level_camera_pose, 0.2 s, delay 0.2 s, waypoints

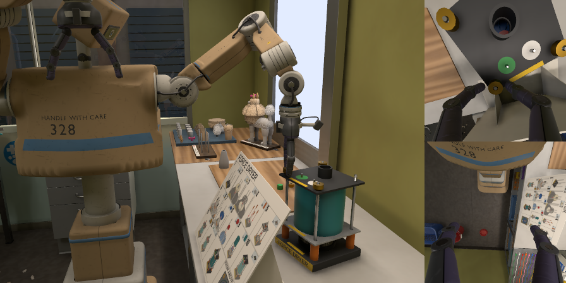R -287 52 823, 0 100 0, 99 0 17, 126, tips 0 -74 146, 0 74 147. L 207 333 957, 0 100 0, -9 0 -100, 36, tips 0 26 146, 0 -26 146. Base. Camera 576, 0 26 97, 100 2 0
R428513456500600500599500517126t500500500i500500500 L552583489500600500491500400036t500500500i500500500 B500500500

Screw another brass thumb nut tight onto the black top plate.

L552583489500600500539500408035t500501500 B501500500
